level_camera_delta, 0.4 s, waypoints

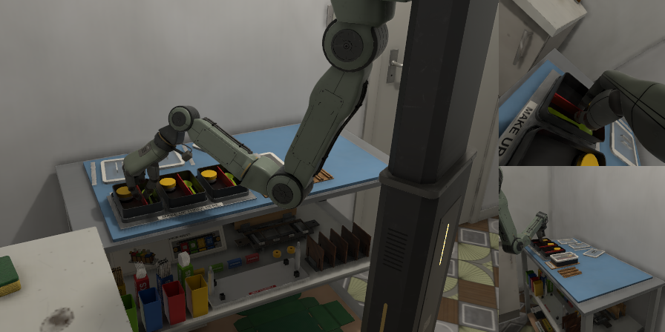R -305 727 1263, -9 99 15, -95 -4 -32, 0, tips 19 46 148, 22 65 150, 8 54 76, -14 52 68. Base. Camera 1599, 0 45 89, 100 -1 0

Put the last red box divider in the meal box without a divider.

R500479500500500499500t500496500i499504500m500499500r500500500 B500500500
